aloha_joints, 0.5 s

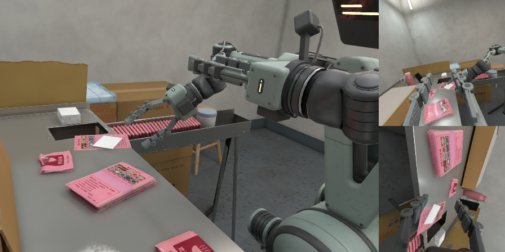R joints 101 85 -107 134 34 -65 -12, 556 -368 823, 79 -19 -58, 57 -14 81, 70. L joints 123 35 -126 98 49 40 60, 573 -80 1051, 7 -100 2, -100 -7 0, 49. Torso joints 235. Camera 891 308 1121, -56 -76 -34, -82 56 9
[2.141, 0.614, -2.204, 1.709, 0.862, 0.695, 1.054, 0.42, 1.757, 1.492, -1.860, 2.342, 0.592, -1.135, -0.218, 0.61, 0.235]

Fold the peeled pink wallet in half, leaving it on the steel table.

done
